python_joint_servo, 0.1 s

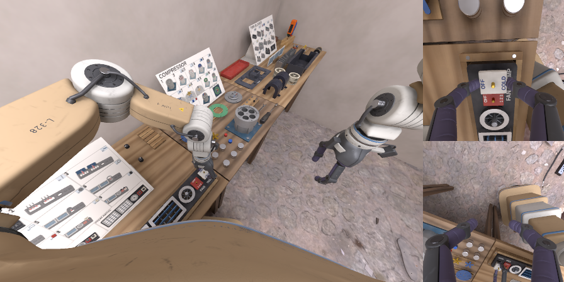R joints 123 48 -119 133 -73 13 3, 297 -303 250, 0 0 -100, -98 21 0, 50, tips 0 -34 146, 0 33 146. L joints 88 -5 -119 88 -61 -1 -122, 329 55 71, 0 0 -100, -57 -82 0, 38, tips 0 27 146, 0 -28 146. Torso joints 607. Base. Camera 90 4 646, 58 5 -81, 8 -100 0
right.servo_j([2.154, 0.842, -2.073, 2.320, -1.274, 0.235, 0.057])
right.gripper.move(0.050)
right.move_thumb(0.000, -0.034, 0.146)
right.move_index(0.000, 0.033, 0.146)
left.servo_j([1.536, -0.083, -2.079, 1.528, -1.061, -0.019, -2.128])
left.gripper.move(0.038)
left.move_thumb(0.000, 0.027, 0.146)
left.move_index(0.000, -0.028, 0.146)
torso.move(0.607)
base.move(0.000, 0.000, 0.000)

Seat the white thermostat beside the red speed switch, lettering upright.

right.gripper.move(0.051)
left.servo_j([1.537, -0.080, -2.081, 1.534, -1.061, -0.025, -2.126])
left.gripper.move(0.023)
left.move_thumb(0.000, 0.010, 0.140)
left.move_index(0.000, -0.003, 0.138)
